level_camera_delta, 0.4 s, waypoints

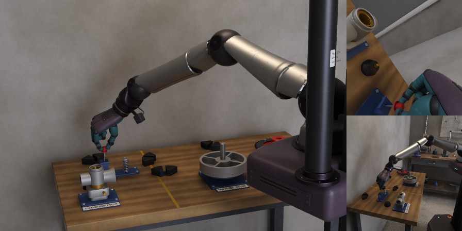R -249 641 1747, -13 93 35, -94 0 -34, 1, tips 15 33 124, 16 56 126, 7 44 68, -10 41 60, -21 40 54. Camera 1563, -1 30 95, 100 4 0

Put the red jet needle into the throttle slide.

R500441428500490500499t501510497i502488496m500500496r500501497l500501497
